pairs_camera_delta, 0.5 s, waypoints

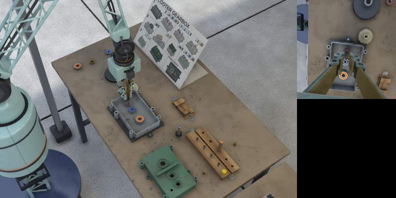R -104 -25 1830, 0 60 80, 84 -44 33, 16. Camera 1547, 0 -60 -80

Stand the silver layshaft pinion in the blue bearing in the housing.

position x=+0 y=-9 z=-12 rotation rx=+0.0 ry=+0.0 rz=+0.0 grip=+3
